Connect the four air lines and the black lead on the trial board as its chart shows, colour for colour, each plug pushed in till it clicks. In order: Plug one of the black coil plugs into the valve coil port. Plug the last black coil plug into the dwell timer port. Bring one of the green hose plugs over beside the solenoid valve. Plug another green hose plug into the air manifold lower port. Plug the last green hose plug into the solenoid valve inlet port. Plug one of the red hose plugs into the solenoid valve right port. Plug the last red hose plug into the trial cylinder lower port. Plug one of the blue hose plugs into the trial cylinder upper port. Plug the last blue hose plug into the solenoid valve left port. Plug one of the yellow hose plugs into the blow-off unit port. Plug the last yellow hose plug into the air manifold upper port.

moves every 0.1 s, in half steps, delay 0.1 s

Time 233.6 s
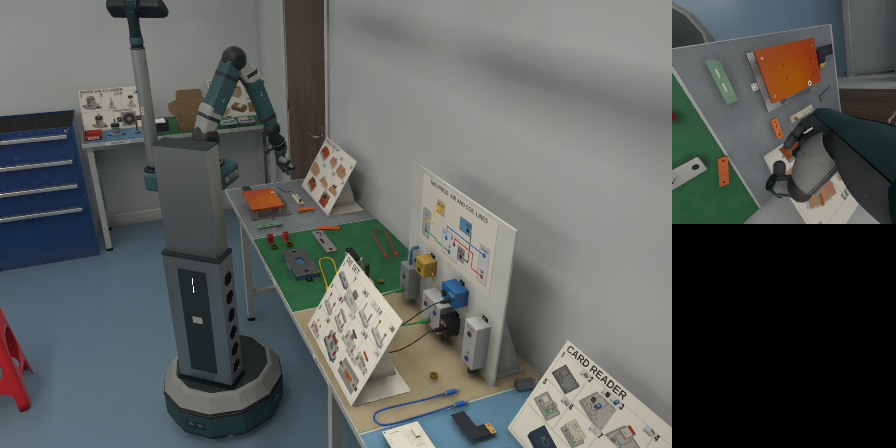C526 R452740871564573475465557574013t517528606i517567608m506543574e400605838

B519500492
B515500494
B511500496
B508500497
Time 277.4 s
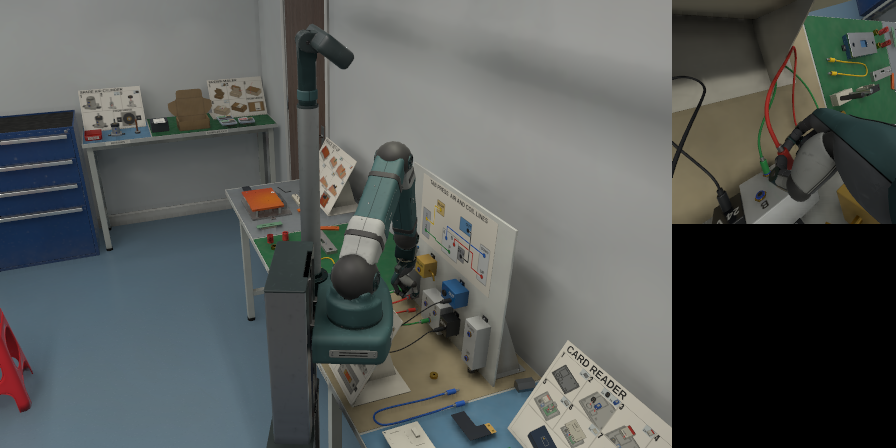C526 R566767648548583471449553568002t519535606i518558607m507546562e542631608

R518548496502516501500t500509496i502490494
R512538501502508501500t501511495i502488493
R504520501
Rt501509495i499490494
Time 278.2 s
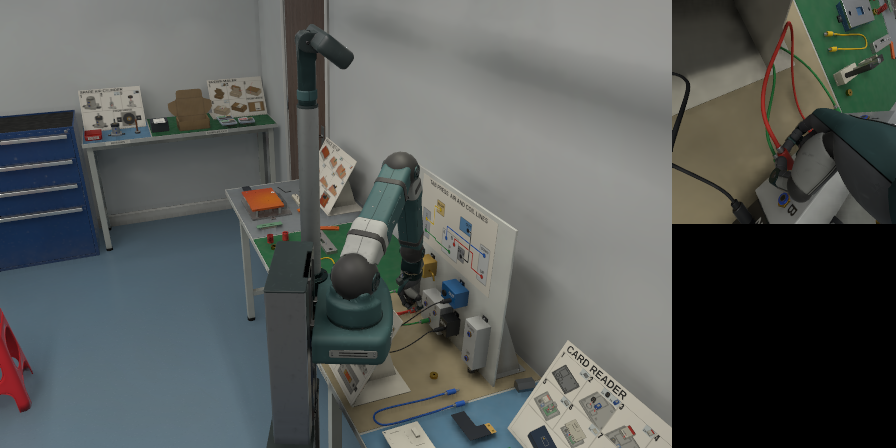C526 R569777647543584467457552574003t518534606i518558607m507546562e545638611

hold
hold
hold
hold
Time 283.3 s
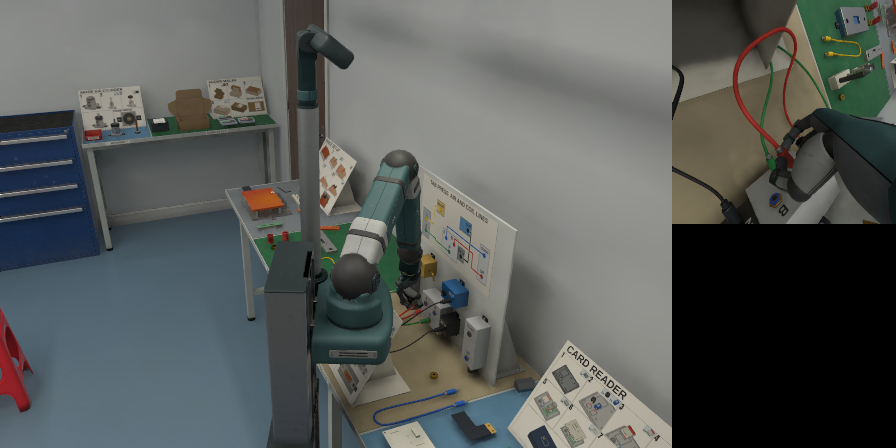C526 R568773650550584478455547576003t518534606i520558607m507546562e542632608

R474422518523492489500
R472420514524492490500t503511495i500489494
R472420512524492490500t503510495i500490494
R470420510523492492500t503511495
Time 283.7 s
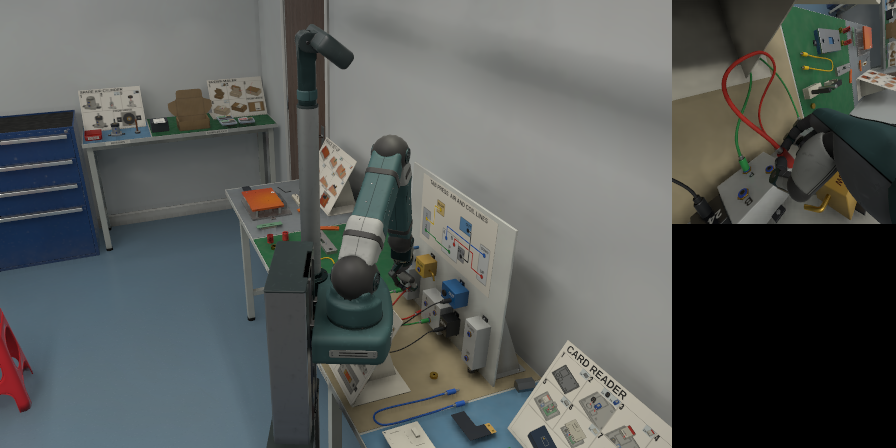C526 R563756654557582496454536581003t518534606i519558607m507546562e535619599

R470420508523494492500
R471420506523494492500t502513494i502489494
R474420506523492492500t502515492i503487492
R474420506523492492500
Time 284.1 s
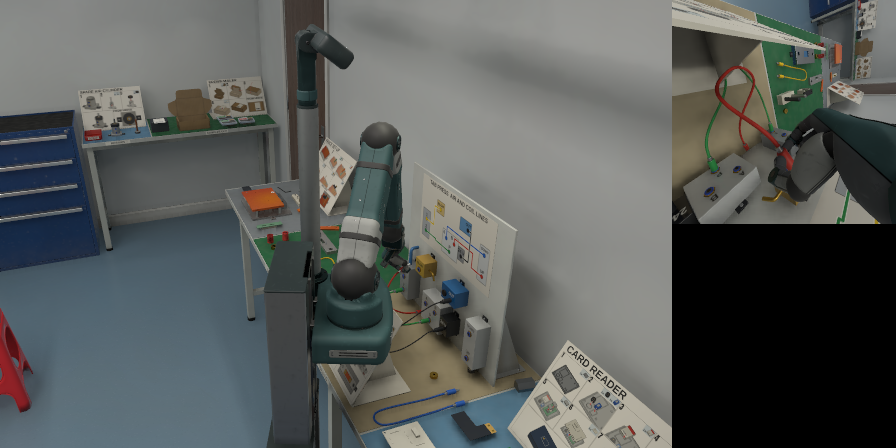C526 R557738656562578513451525584003t519534606i518558607m507546562e528608587

R473418503520492493500t501511494i502490494
R475418494516490492500t502513494i503488493
R479424485510488490500t501510496i502491495
R492450477496490492500t501511495i501490494
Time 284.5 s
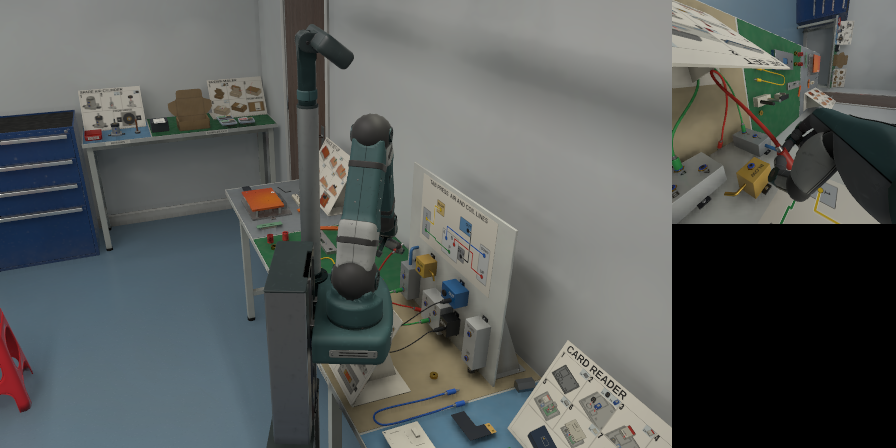C526 R551720656565571528447517583003t519534606i521558607m507546562e521600572

R507482473482496497500t501513493i499487491
R519526487481508509500t502516492i502485491
R526562504489522519500t502518490i503484490
R528580513492530524500
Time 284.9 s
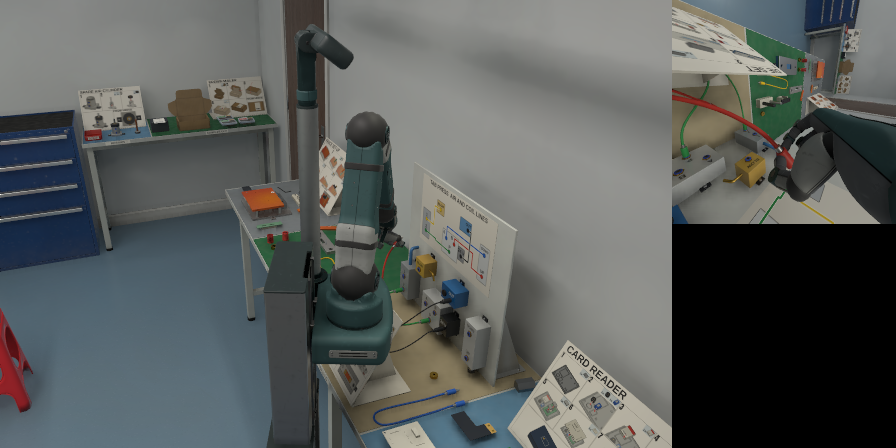C526 R553720652564574520448523582003t519534606i520558607m507546562e523601574

R525582513493530522500t502513493i502488492
R521582513496526519500t502515492i503486491
R516582512494522515500t502517490i503484490
R513582517491514513500t502520488i504482488
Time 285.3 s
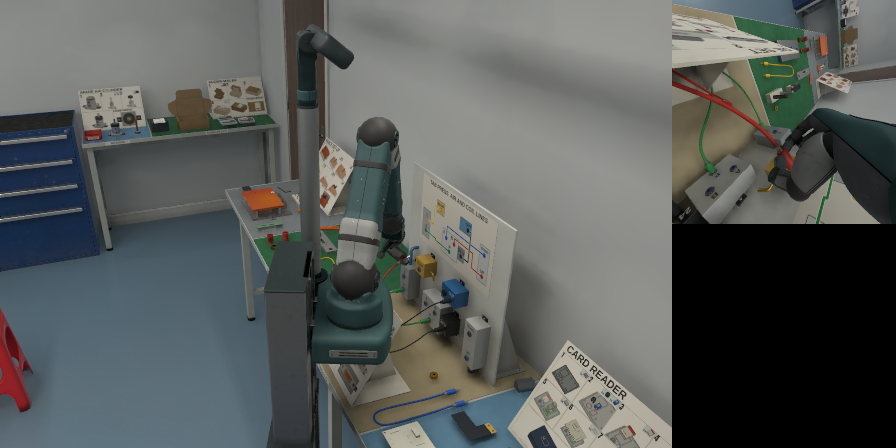C526 R558739655554584504462520590002t519534606i518558607m507546562e530610590

R509584521489508509500t502522487i504481487
R504584525485498504500i504480486
R498582526482490501500t502521487
R495582514480486500500
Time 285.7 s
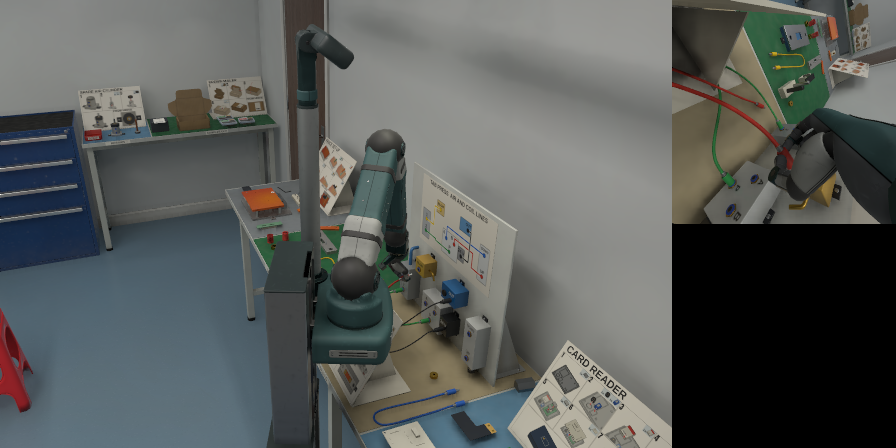C526 R560757659549587493463527589002t519535606i519558607m507546562e535624604

R496578495479486502500
R500564466480494503500
R504548444485502504500
R504536436489508505500t502519489i504482488
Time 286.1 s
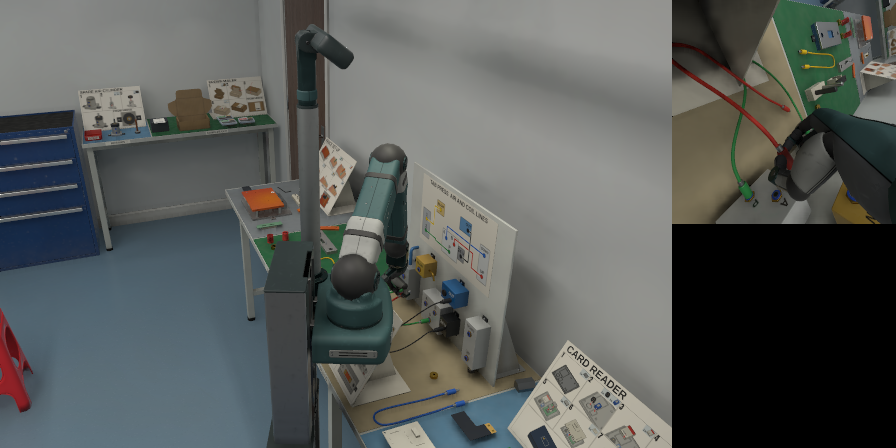C526 R560772655548586483457540581002t519535606i518558607m507546562e539633611

R507528443492510504500t501515492i503485490
R507524460493508502500t501511495i503488493m500500499
R505520476496504502500t501509496i502490495
R504512488i500490494
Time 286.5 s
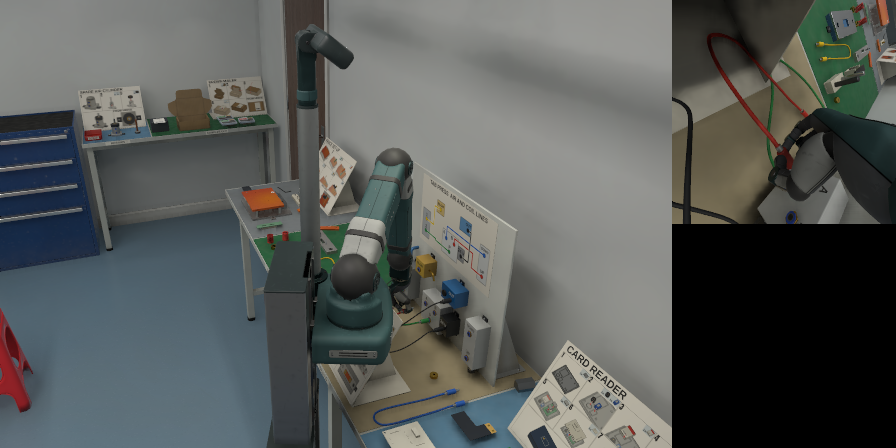C526 R561778645545586476461543581002t519535606i521558607m507546562e541635611

Rm500500501
hold
hold
hold
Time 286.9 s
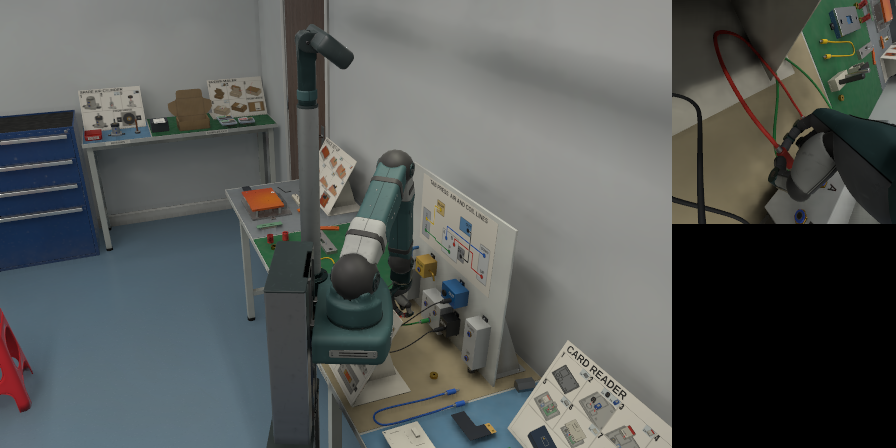C526 R561780643545586475461543581003t519534607i520558607m507546562e542636612

hold
hold
hold
hold
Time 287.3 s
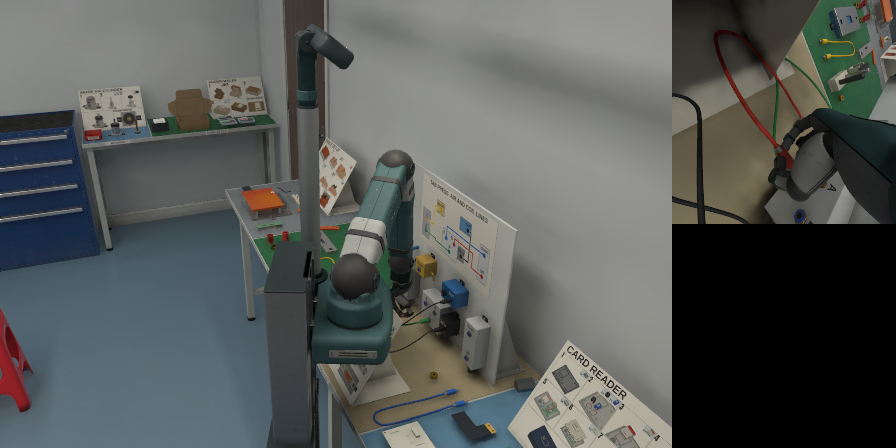C526 R561780643545586476461543581003t519534607i520558607m507546562e542636612

hold
hold
hold
hold
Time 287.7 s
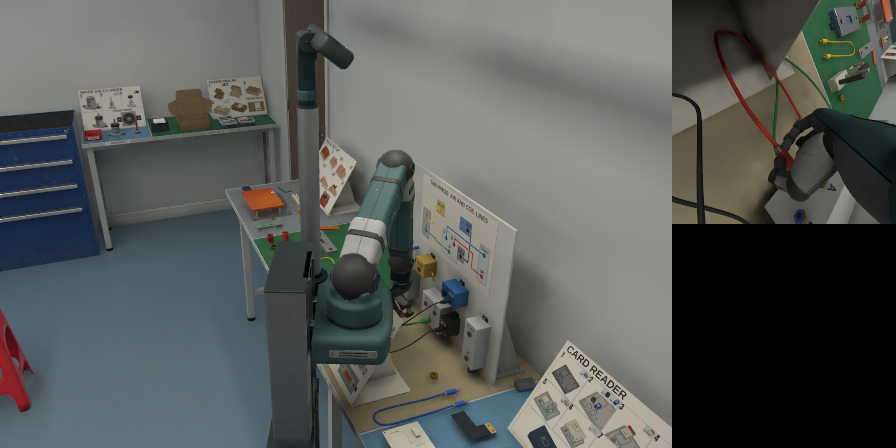C526 R561780643545586476461543581003t519534607i520558607m507546562e542636612

hold
hold
hold
hold
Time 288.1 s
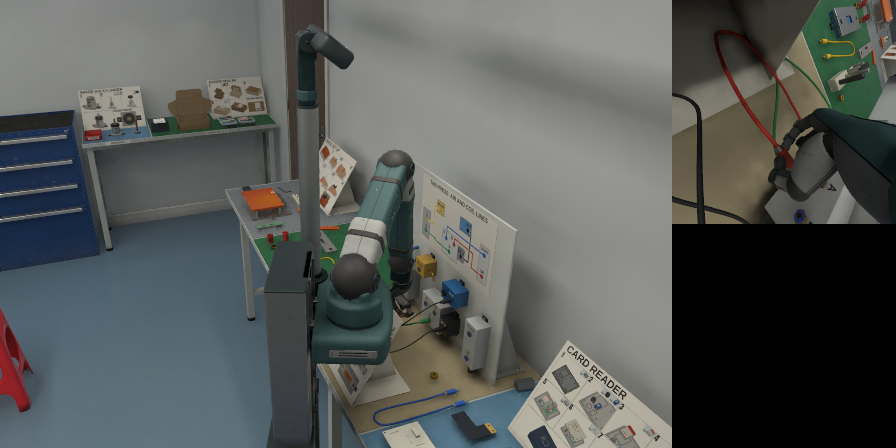C526 R561780643545586476461543581003t519534607i520558607m507546562e542636612

hold
hold
hold
hold
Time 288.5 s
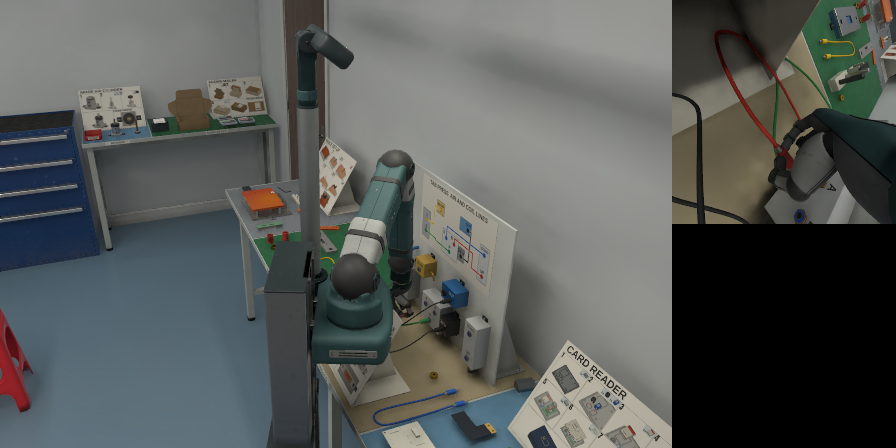C526 R561780643545586476461543581003t519534607i520558607m507546562e542636612

hold
hold
hold
hold
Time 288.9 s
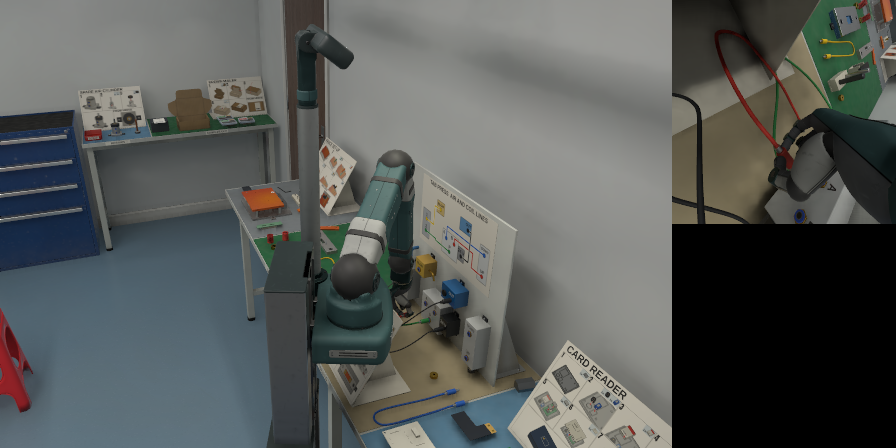C526 R561780643545586476461543581003t519534607i520558607m507546562e542636612

hold
hold
hold
hold
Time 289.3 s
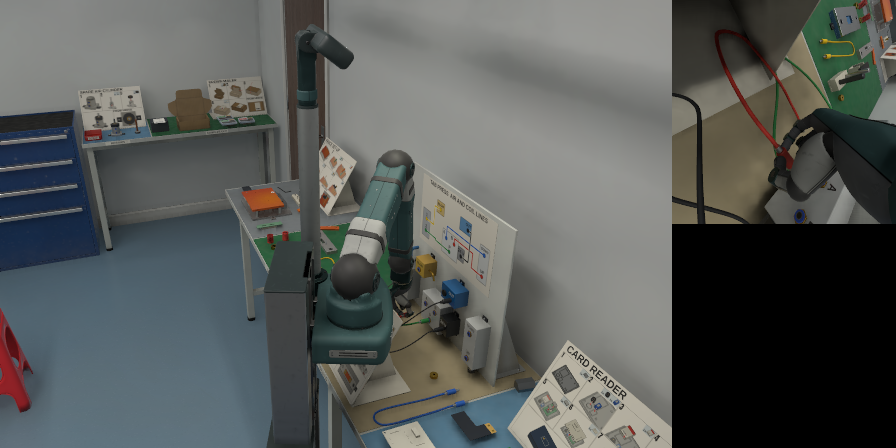C526 R561780643545586476461543581003t519534607i520558607m507546562e542636612

hold
hold
hold
hold
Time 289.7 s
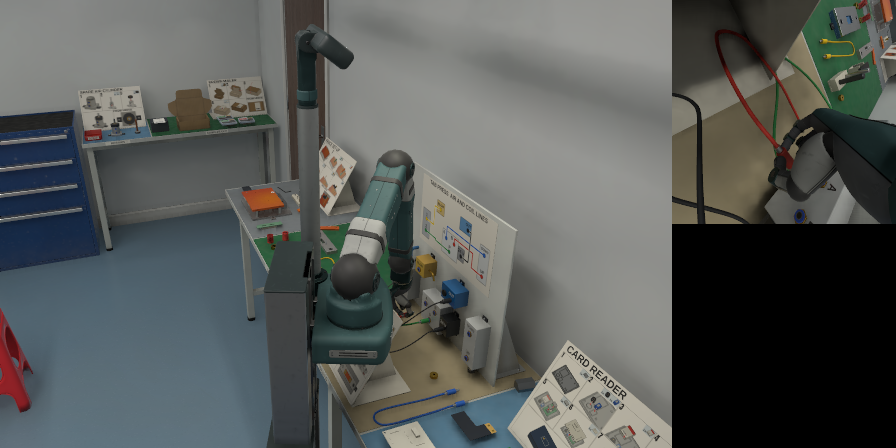C526 R561780643545586476461543581003t519534607i520558607m507546562e542636612

hold
hold
hold
hold
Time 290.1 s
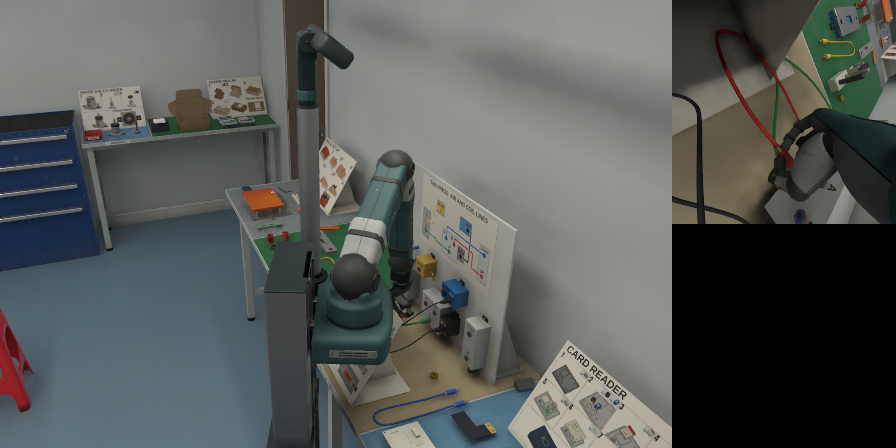C526 R561780643545586476461543581003t519534607i520558607m507546562e542636612

hold
hold
R508498496497502500500t502510495i500491495
R517498490496504502500
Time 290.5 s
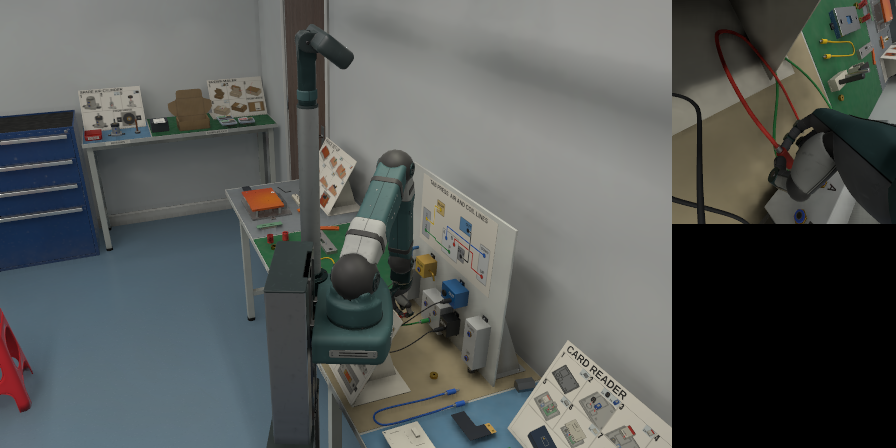C526 R561780643545586475461544581003t519534607i520558607m507546562e543636611

R527498487494506501500
R533498489493506502500
R536500492493506502500
R538500496496506502500
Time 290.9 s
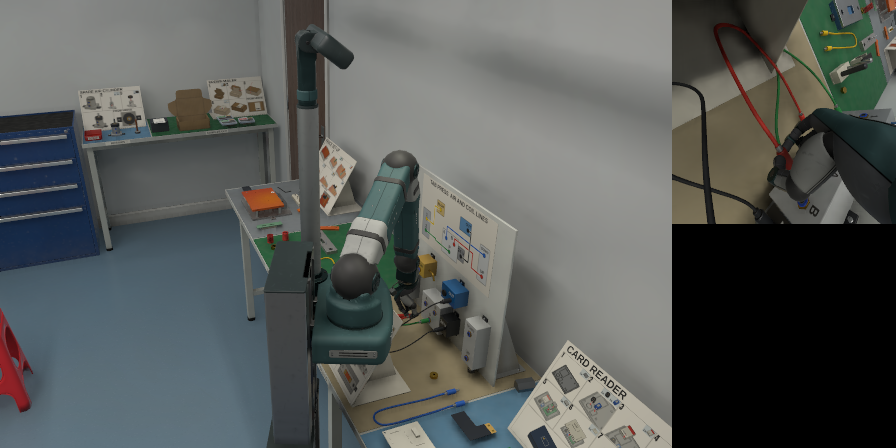C526 R567779641542585470464547581003t520534607i519558607m507546562e547637610

R537500500497506500500
R534500505500506500500
R526498504500504500500
R519498504500502500500
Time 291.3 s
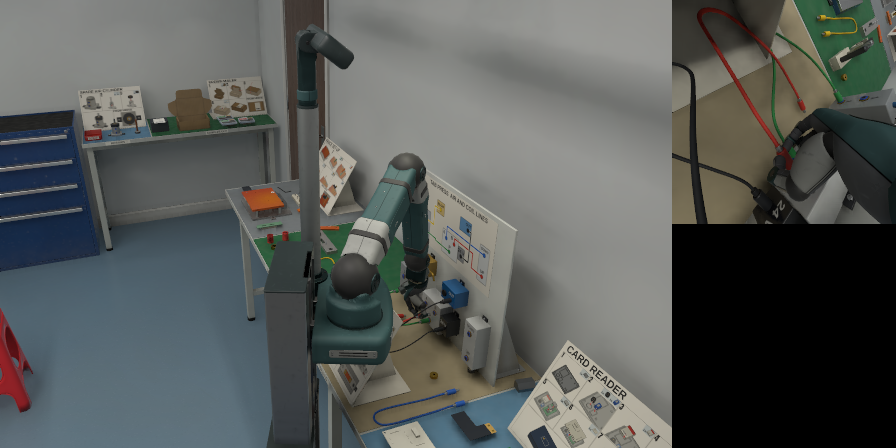C526 R574779641540585467467548582003t520534607i519558607m507546562e550638609

R510498503500502500500
R503500500
hold
hold
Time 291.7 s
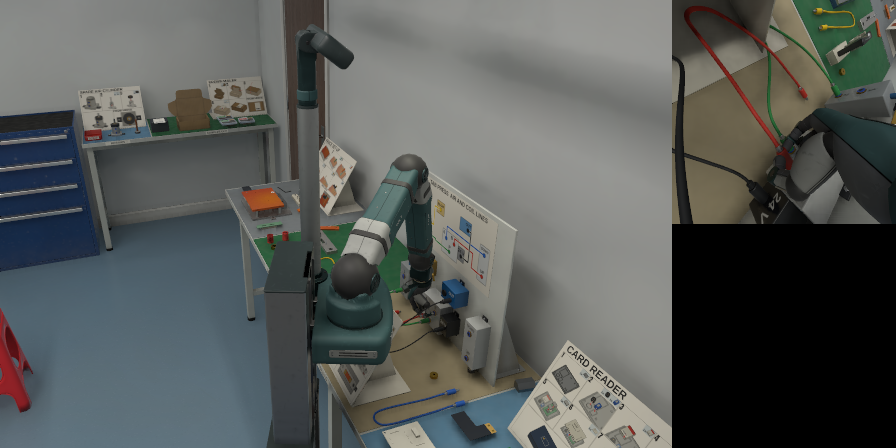C526 R576779642540585466468548582003t520534607i519558607m507546562e551638608

hold
hold
hold
R500500500497496500500
R499500502493492502500
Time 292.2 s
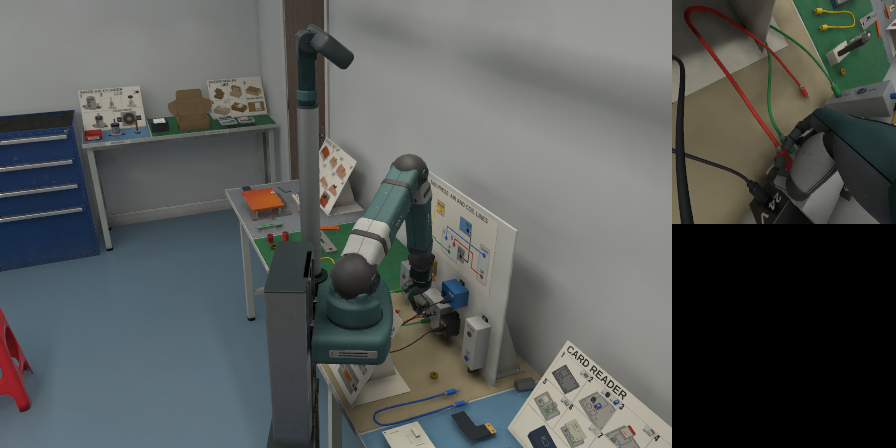C526 R576779642540585466468548582003t520534607i519558607m507546562e551638609

R500502503490490503500
R500502503492490501500
R502502501493492502500
hold
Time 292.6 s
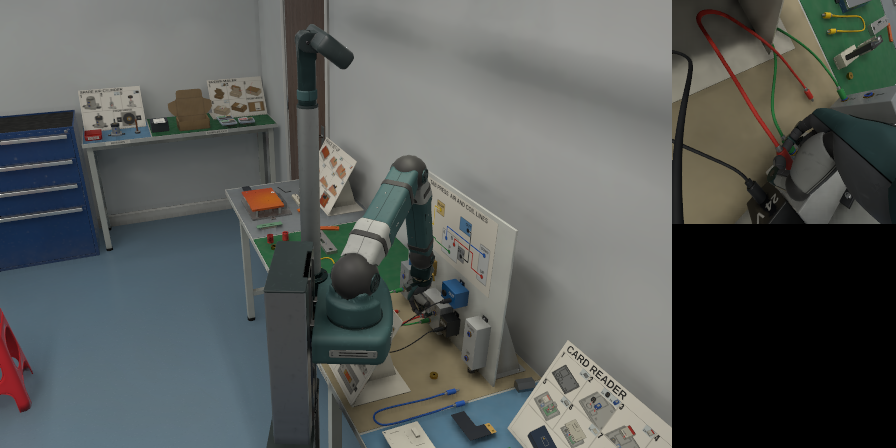C526 R576780642541584464461552576003t520534607i519558607m507546562e551640609

R503500500497498500500
R504498501
R506500502
R506500502t499511494
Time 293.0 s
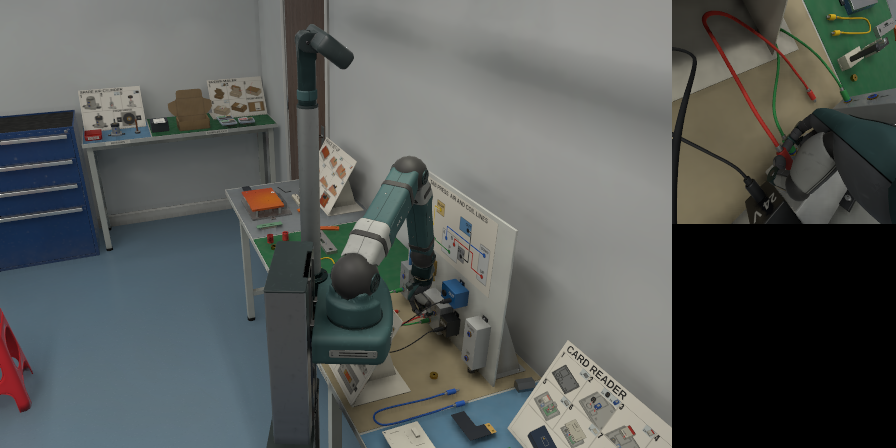C526 R577780642541583463460553575003t520534606i519558607m507546562e551640609

R506500502
R506500505t499512494i501490495
Rt500514493i502488493
Rt500516491i503486491
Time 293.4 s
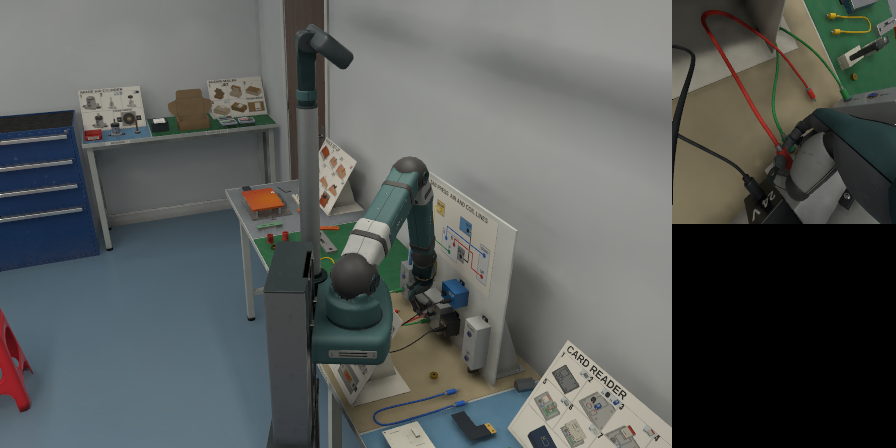C526 R578780642541583463460553575003t520534606i518558607m507546562e552641609

Rt500518489i503484490
Rt500520488i503482489
R503498502t500521487i504481487
R506498502
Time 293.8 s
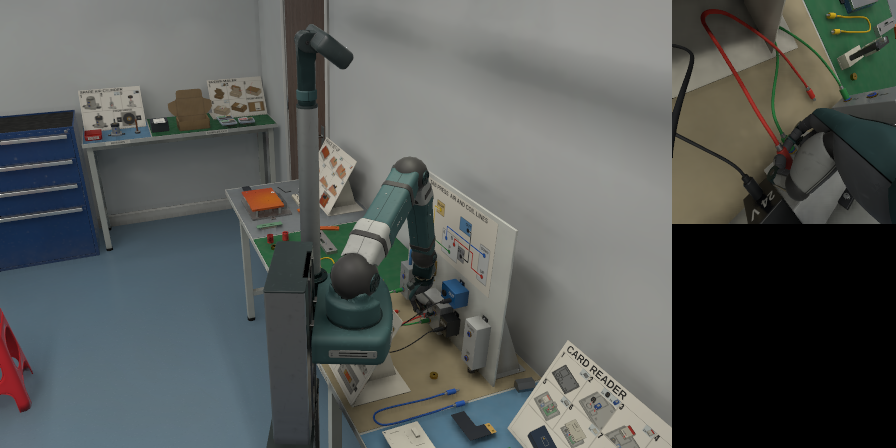C526 R578780642541583463460553575002t521535606i519558607m507546562e552640609

R508498503500502500500
R508498503
R510496503
hold
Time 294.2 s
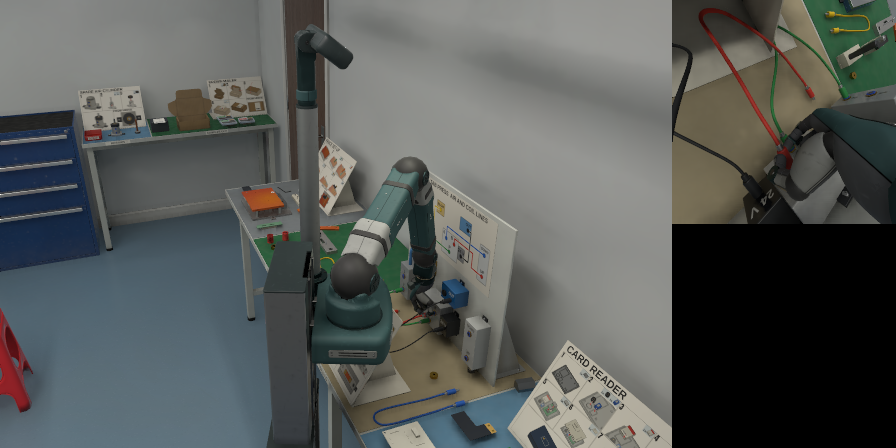C526 R578779643541583463460553575002t521535605i519558607m507546562e552640609

R509498504
hold
hold
hold
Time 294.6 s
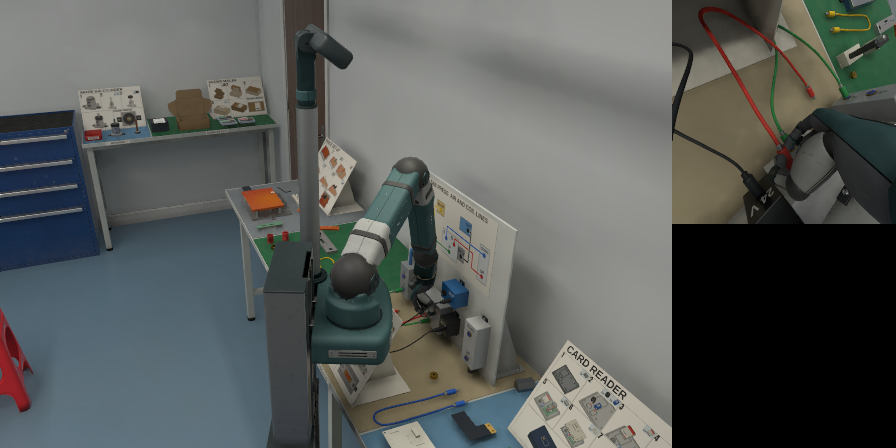C526 R579779642541583462460553575002t520536605i519558607m507546562e552641609

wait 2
R511498505
R514498508500502500500
R517496510
R519496511
R521496513503504500500
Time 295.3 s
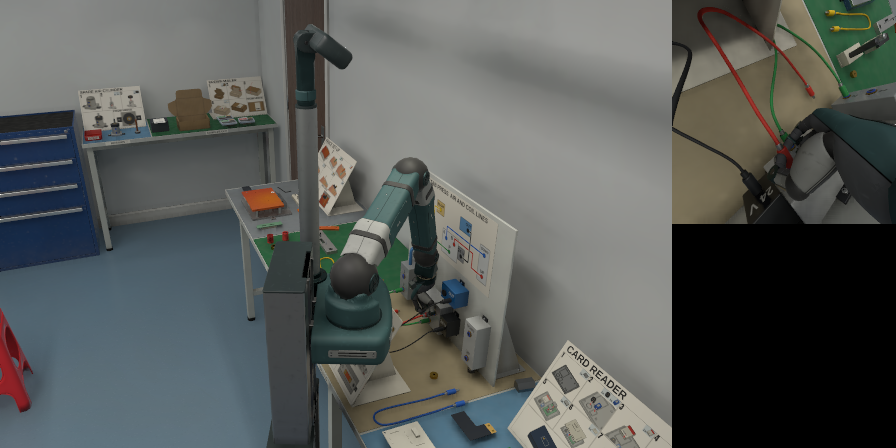C526 R580779643541583462460554574001t521536605i519558607m507546562e553641609

R516496512
R516496512
hold
hold
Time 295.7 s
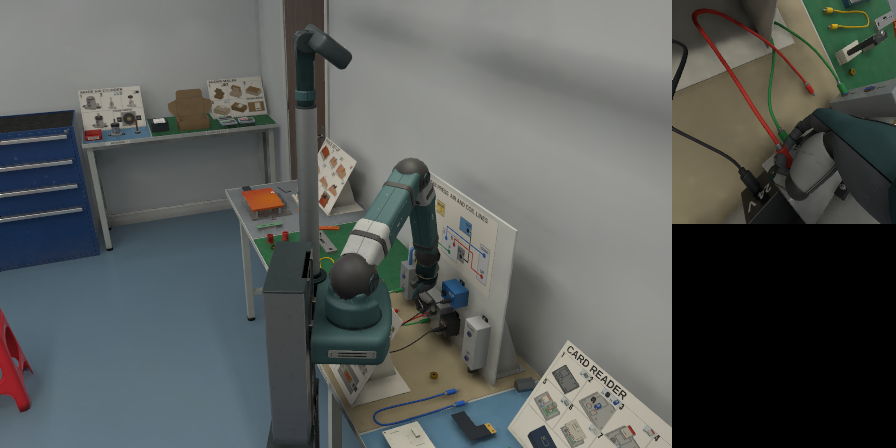C526 R580779643541583462461554575001t521536605i519558607m507546562e553641609

R515496513
hold
R513496512
R511498508
R506500505
R504500501
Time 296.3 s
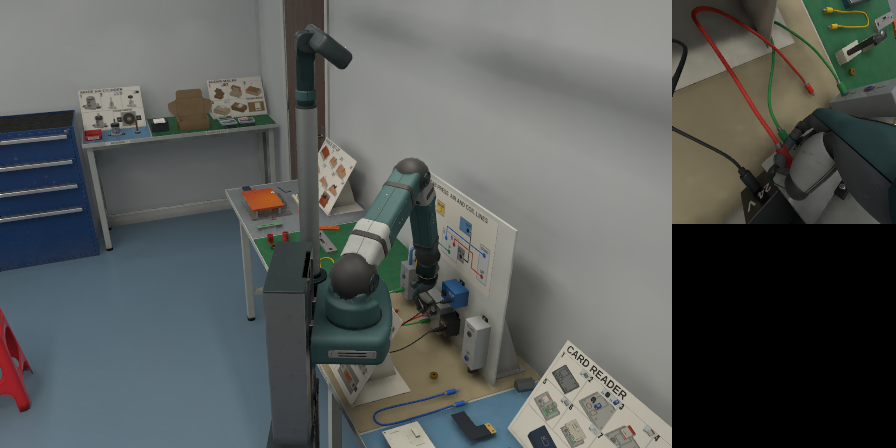C526 R580779643541583462461553575001t522536605i519558607m507546562e553641609

R501502498500500500500
R501502498
hold
hold
R500500500500500500500
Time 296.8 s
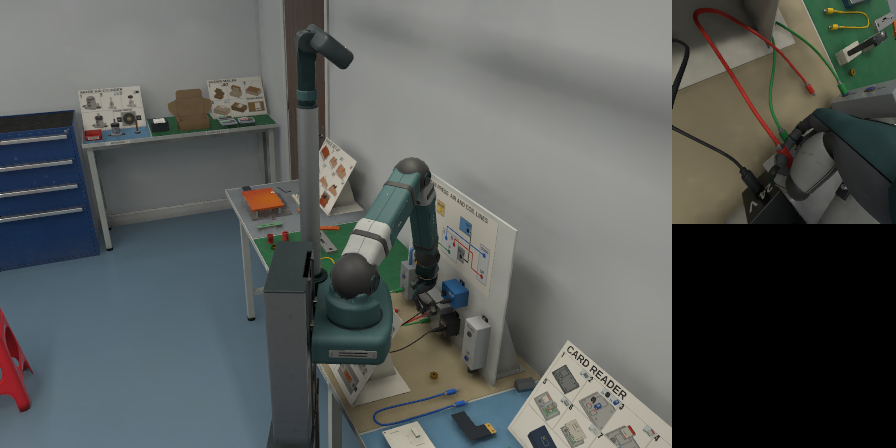C526 R580779643541583462461553575001t520536605i519558607m507546562e553641609

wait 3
Rt500513493i502487493
R501502498t500502499i500497499
R501502498t500498500i499501500
R496498499t499497501i495504500
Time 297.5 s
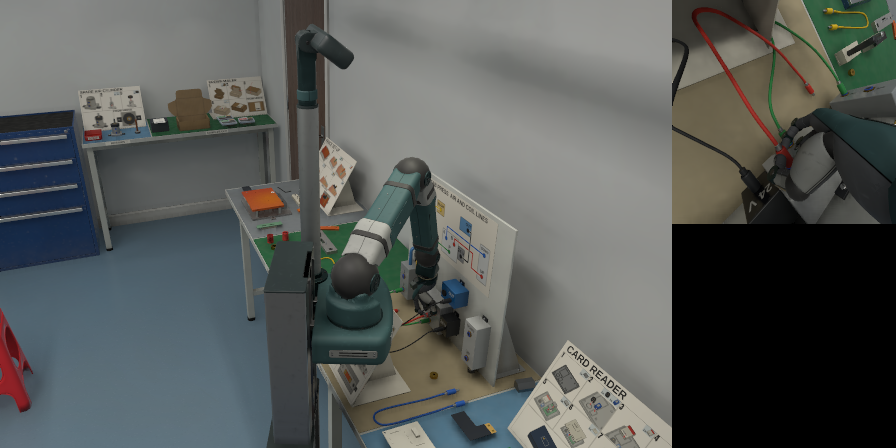C526 R580779643541583462461553575003t521534605i521559608m507546562e553641609

R482480507t499493500i498507499m500499502
R469458515502500501500t497492500i498507499m500498506
R460438525507500498500t498495501m500498507
R456426533514498495500t498499501i499502501m500498507
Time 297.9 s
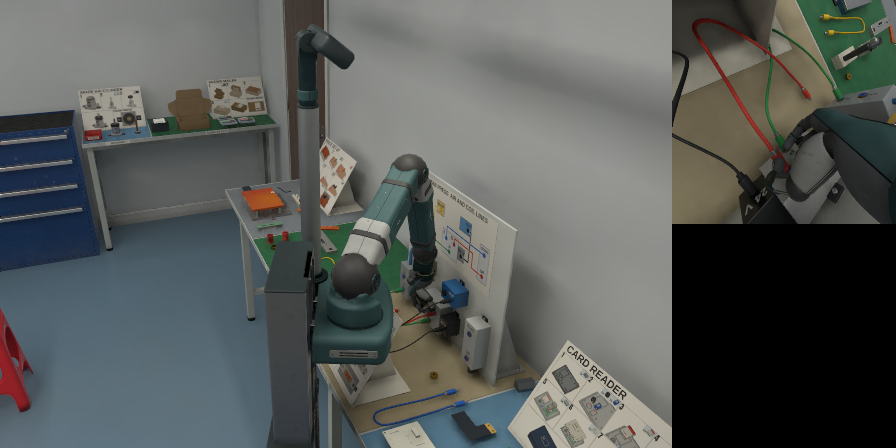C526 R576773645541584463461552576013t519527606i517566607m507544566e548634607

R462418539521494491500m500500506
R469416542529490487500i500499500m500500505
R474416543533488485500
R474418543532488486500
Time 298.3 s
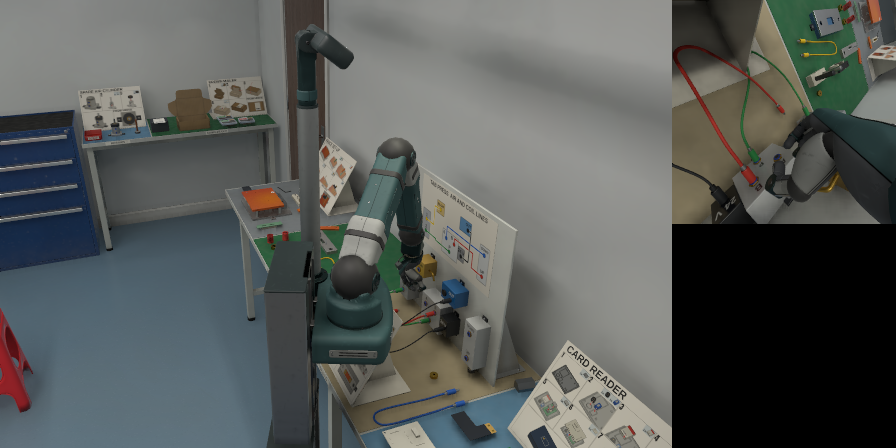C526 R569756654549585482460541582013t518527607i517567608m507543573e538621600

R474418546532488486500
R477420548532490486500
R479420546531490488500
R478420543529490487500
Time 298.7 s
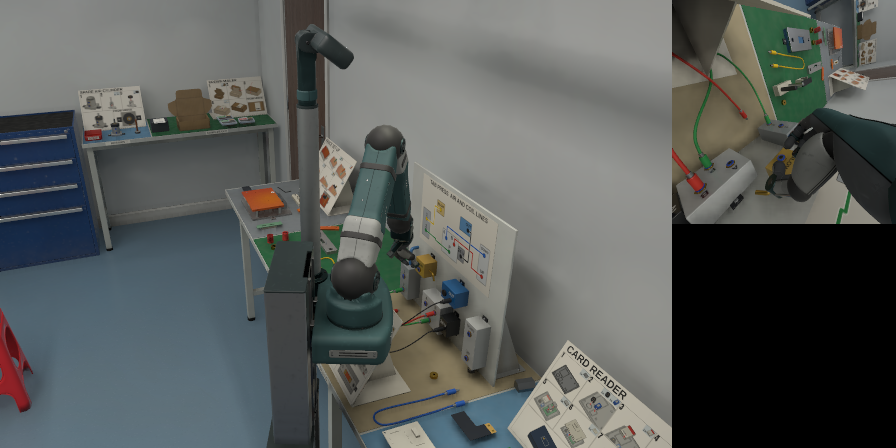C526 R564738665558581506457525587013t518527607i517566607m507543574e531612592

R479430539527492490500
R482444531520494493500
R491468519511496495500
R498490506504498498500
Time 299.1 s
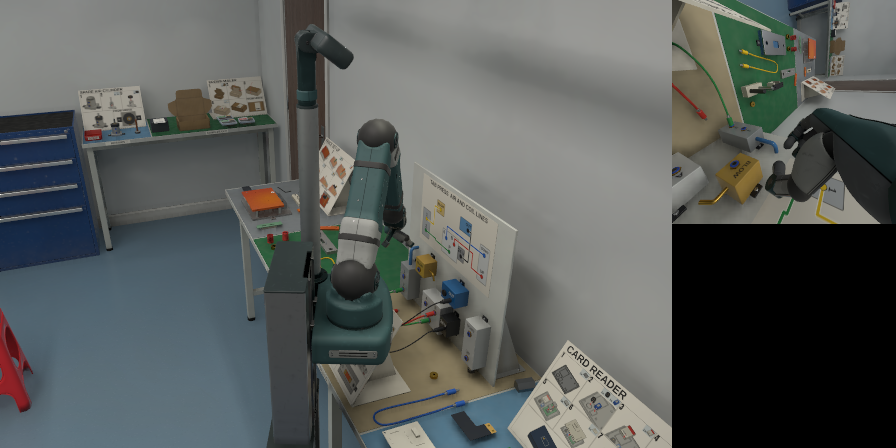C526 R560725673563575522454513588013t518527607i517566607m507543574e528608588

hold
hold
B497500500
B489500500
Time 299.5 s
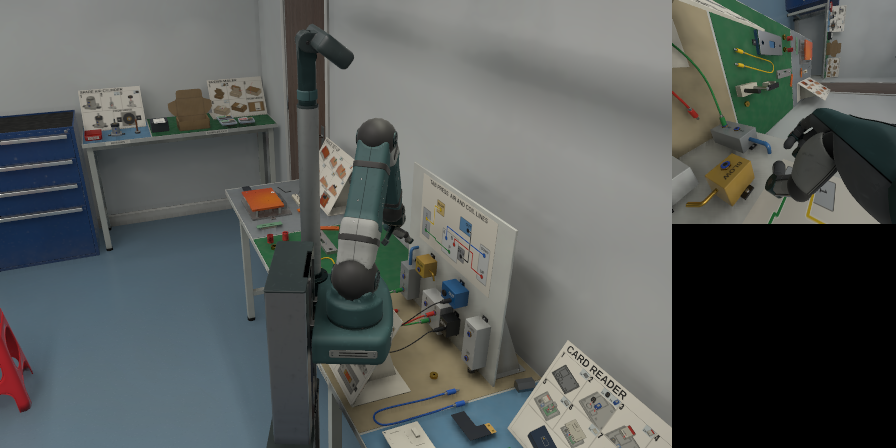C526 R560723674563574524453512587013t518527607i517566607m507543574e527608587

B477500499
B464500499
B454500500
B446500500
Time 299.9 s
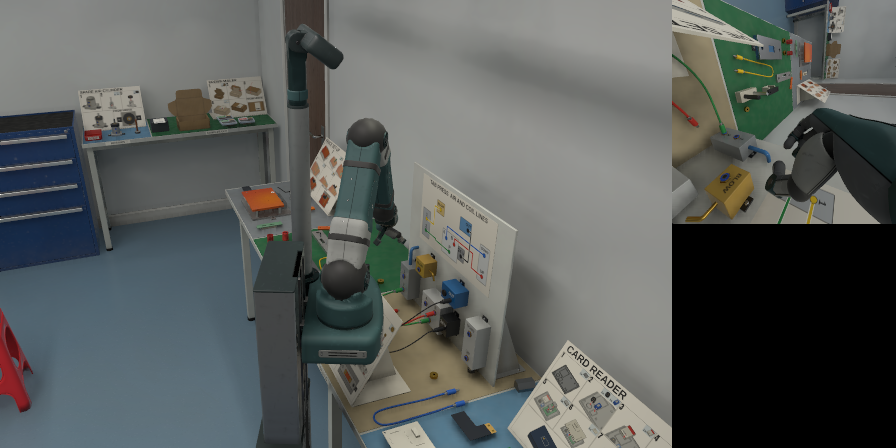C526 R549723674563574524453512588013t518527607i517566607m507543574e513608588

B440500500
B436500499
B435500499
B436500499
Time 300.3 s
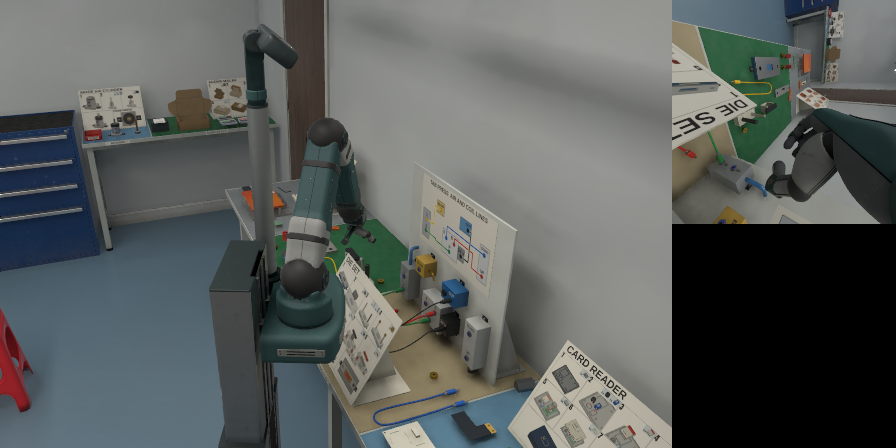C526 R523723675563574523453512588013t518527607i517566607m507543574e486608589

B440500500
B447500500
B456500500
B466500499
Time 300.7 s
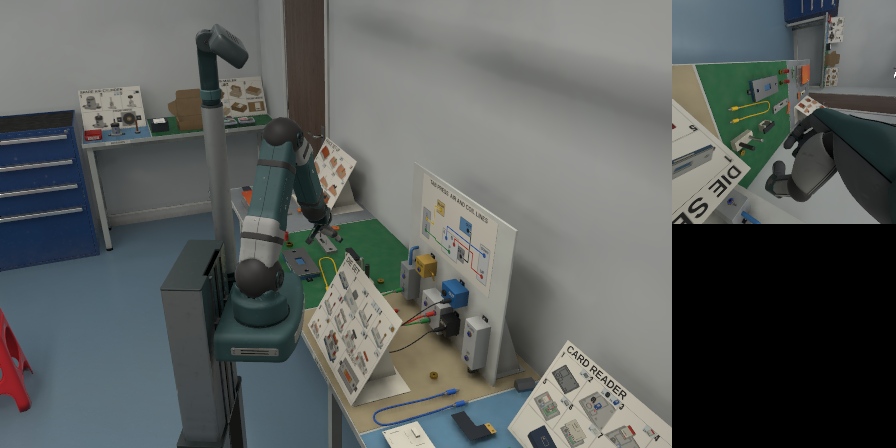C526 R500723676563574523453512588013t518527607i517566607m507543574e467608589

B478500499
B490500500
B498500496
B501500489
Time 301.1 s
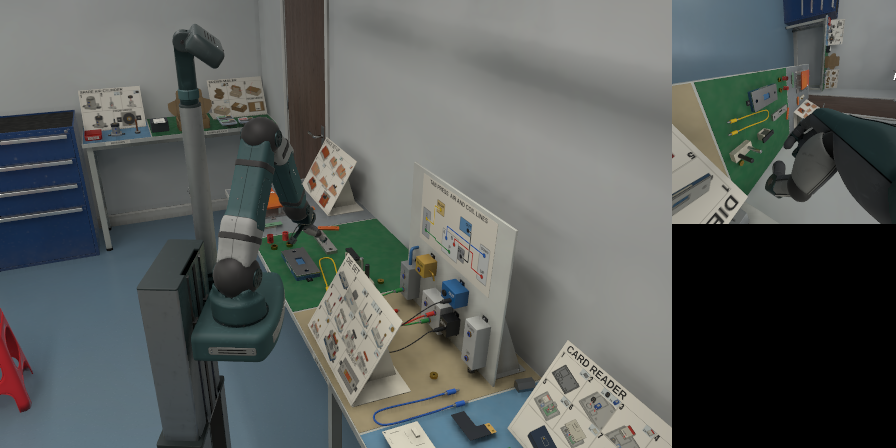C526 R490723676564574523454512588013t518527607i517566607m507543574e457608590

B501500479
R498498499 B500500470
B500500461
R501500498 B500500453
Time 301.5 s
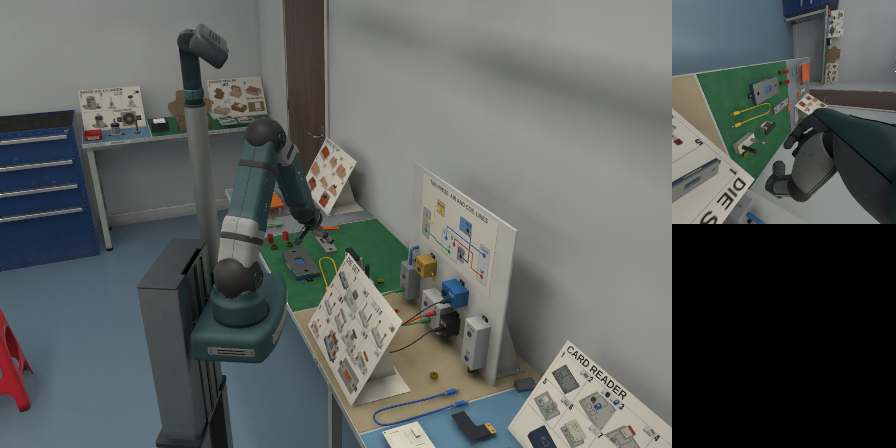C526 R499723672565574519460512591013t518527607i517566607m507543574e461608587

R503500500 B500500445
R503500500 B500500439
B500500433
B500500428
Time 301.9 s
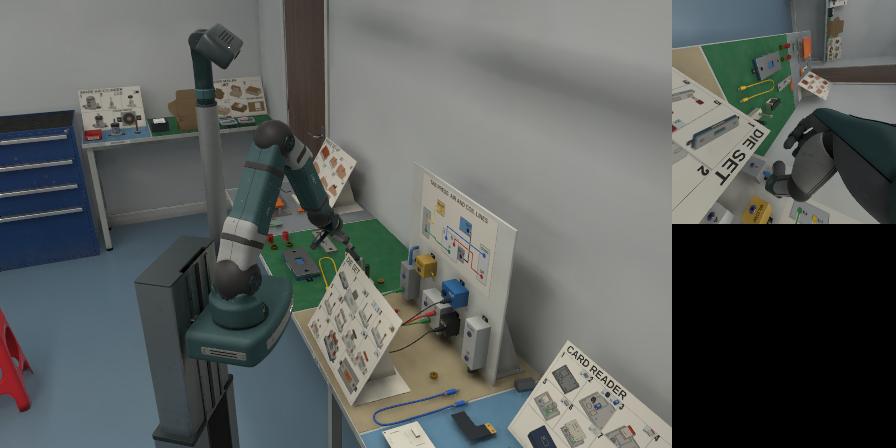C526 R520723658567574507476512596013t518527607i517566607m507543574e467608581

B500500424
R500500497 B500500422
B500500419
B500500418
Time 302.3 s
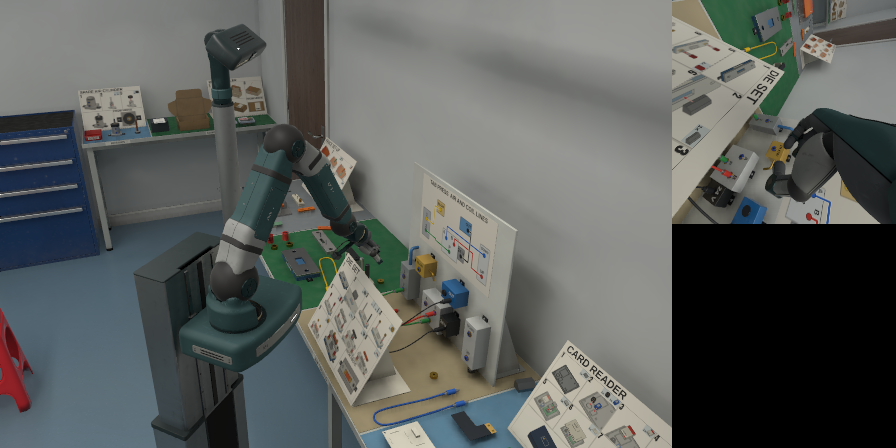C526 R543723634567574492499512599013t518527607i517566607m507543574e474608571

R501498498 B500500418
B500500418
B500500420
B500500424
